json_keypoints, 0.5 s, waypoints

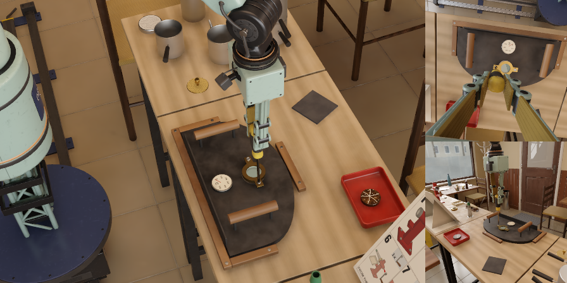R 616 -544 214, 0 0 -100, 0 100 0, 31. Camera 283 -1513 1411, 15 63 -76, 95 -30 -6
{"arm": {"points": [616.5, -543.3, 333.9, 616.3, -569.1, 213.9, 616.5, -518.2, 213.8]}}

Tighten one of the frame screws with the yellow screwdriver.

{"arm": {"points": [616.2, -543.4, 338.5, 629.3, -559.1, 218.6, 603.5, -528.2, 218.5]}}
